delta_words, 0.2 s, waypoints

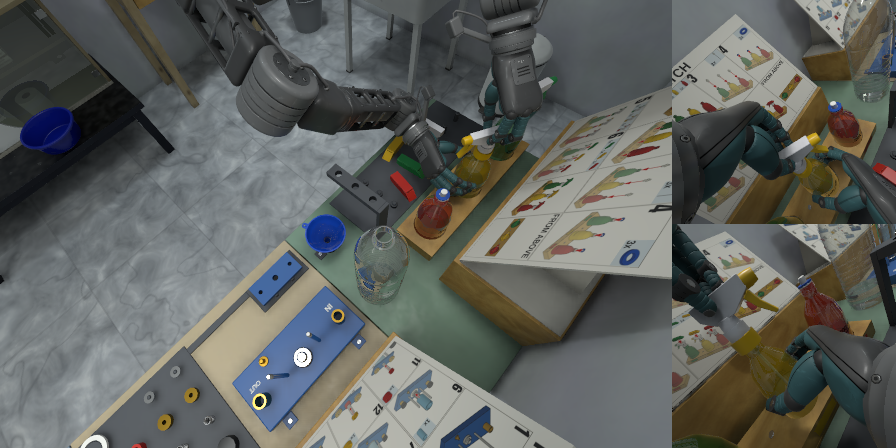R 247 628 403, 91 36 -21, -23 0 -97, 63, tips 16 7 124, 21 85 125, 4 86 125, -13 84 121. L 249 490 398, 2 100 -3, -28 4 96, 16, tips 15 -28 124, 24 -59 126, 6 -59 125, -10 -43 55. Base. Camera 710, -8 91 41, 100 9 0

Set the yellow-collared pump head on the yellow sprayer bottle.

R down 1 cw 1 close 14t501526497i500488499m500493499r500496500 L up 17 near 4 tipaway 0 open 30t500515500i500481499m500483500r500503505 B500500500
